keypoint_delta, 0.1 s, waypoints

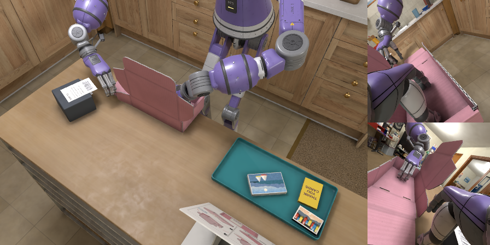R -286 817 812, 18 95 -27, 56 -32 -76, 57, tips 15 8 125, 19 76 125, 4 85 125, -12 87 122. L -22 847 740, 0 100 0, 81 0 -59, 62, tips 15 -8 124, 21 -83 126, 4 -85 125, -13 -86 122. Base. Camera 864, 0 79 62, 100 0 0

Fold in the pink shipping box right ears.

R548512515492504513524499509t500500500i504525499m500501500r500500500 L499513500509498495501502500t499498500i498490499m500498501r500500500 B499500500
